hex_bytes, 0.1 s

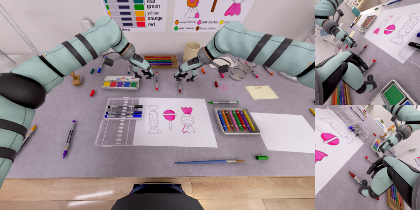R 118 338 347, -1 100 0, -99 0 10, 10, tips 14 23 90, 15 56 91, 5 37 62. L -61 338 364, 0 100 0, -100 0 10, 10, tips 14 -24 90, 14 -55 92, 6 -37 62. Base. Head 0 33. Camera 386, 0 84 55, 100 0 0

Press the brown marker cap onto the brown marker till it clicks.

7FE7F6802800800800E078008008008008008008008008007FE7F6800800800800E0E80080080080080080080080080083A6A6801800800
